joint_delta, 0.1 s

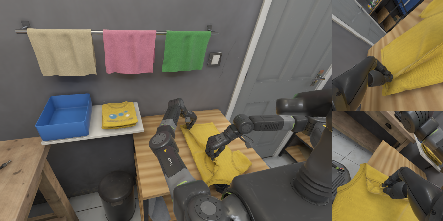R joints 92 41 -96 116 91 -47 -11, 389 -32 63, 0 0 -100, 10 99 0, 0, tips 15 41 125, 24 51 126, 4 51 126, -12 47 122, -28 49 110. L joints 79 6 -63 40 90 -65 -58, 650 -7 37, 9 -2 -100, -17 98 -3, 0, tips 13 -44 125, 22 -46 124, 4 -53 127, -13 -47 122, -27 -49 109. Torso joints 234. Base. Camera -87 374 731, 78 -24 -58, -25 -97 6

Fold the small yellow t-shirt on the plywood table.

R498487500495492501510500t504531485i495483492m501491495r500500500l500500500 L501503503495503492495500t506466484i497516492m501513493r500500500l500499500 B500500500
